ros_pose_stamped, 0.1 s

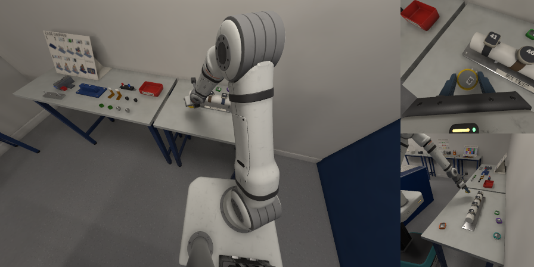R 598 264 99, 52 28 -81, 44 -90 -3, 50. Camera -6 156 679, 55 5 -83, 9 -100 0
pose: {position: {x: 0.5980, y: 0.2640, z: 0.0993}, orientation: {x: -0.926, y: -0.212, z: -0.300, w: 0.083}}
gripper: {position: 0.0503}

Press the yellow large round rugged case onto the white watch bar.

pose: {position: {x: 0.6070, y: 0.2593, z: 0.1100}, orientation: {x: -0.947, y: -0.138, z: -0.286, w: 0.048}}
gripper: {position: 0.0360}
